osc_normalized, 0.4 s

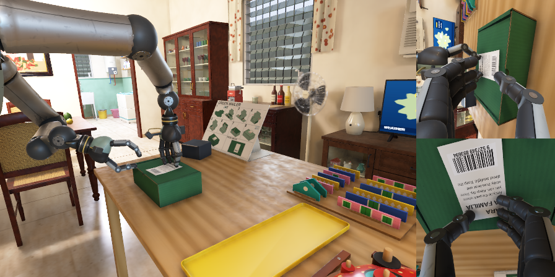R 592 3 101, 0 0 -100, 1 100 0, 35, tips 0 -26 144, 23 25 146, 0 26 147, -23 26 147. L 447 3 142, 84 -33 -42, -45 -1 -89, 26, tips 0 23 145, 23 -21 146, 0 -22 146, -23 -21 147. Base. Camera 213 -800 411, 54 80 -25, 82 -57 -4

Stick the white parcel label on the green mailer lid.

[-0.145, 0.002, -0.001, 0.000, 0.000, 0.000, 0.38, 0.000, 0.000, 0.000, 0.000, 0.000, 0.000, 0.000, 0.000, 0.000, 0.000, 0.000, 0.000, -0.030, 0.356, 0.148, 0.071, 0.014, -0.214, 0.59, 0.000, 0.000, 0.000, 0.000, 0.000, 0.000, 0.000, 0.000, 0.000, 0.000, 0.000, 0.000, 0.000, 0.000, 0.000]
